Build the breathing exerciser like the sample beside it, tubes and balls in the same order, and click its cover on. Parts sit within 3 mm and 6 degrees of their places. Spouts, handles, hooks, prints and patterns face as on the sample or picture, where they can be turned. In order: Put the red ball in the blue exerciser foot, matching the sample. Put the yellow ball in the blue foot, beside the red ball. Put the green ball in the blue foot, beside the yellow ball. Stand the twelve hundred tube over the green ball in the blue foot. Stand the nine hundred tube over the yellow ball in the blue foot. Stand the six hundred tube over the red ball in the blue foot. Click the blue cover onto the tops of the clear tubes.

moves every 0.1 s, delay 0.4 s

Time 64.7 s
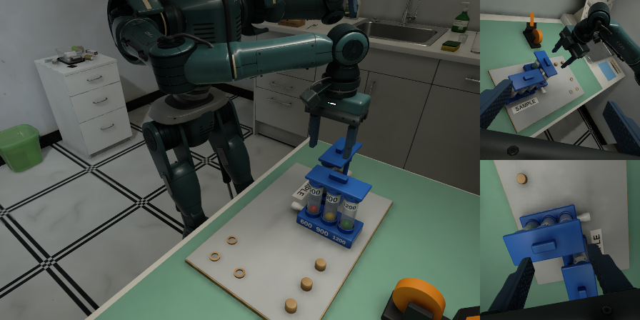C533 R543592400500600500421500561065e468546397 L557535477493552415408464486110e580553579

hold
R500500500500500500500
hold
hold
hold
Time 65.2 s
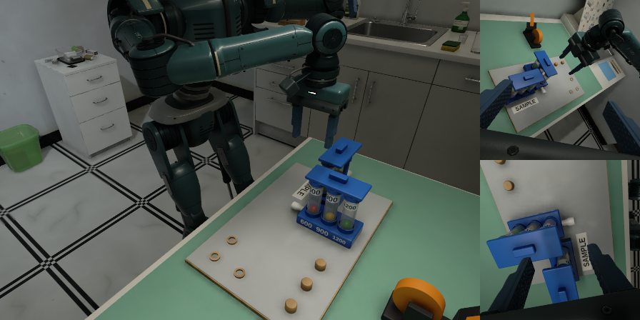C533 R535590404500600500421500561065e462546394 L557535477493552415408464486110e580553579

hold
hold
hold
hold
hold
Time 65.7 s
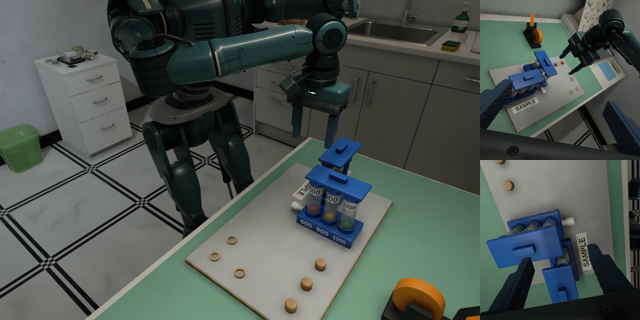C533 R535590404500600500421500561065e462546394 L557535477493552415408464486110e580553579

hold
hold
hold
hold
hold
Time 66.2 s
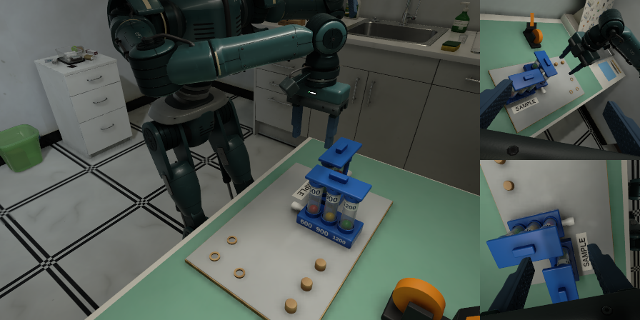C533 R535590404500600500421500561065e462546394 L557535477493552415408464486110e580553579

done
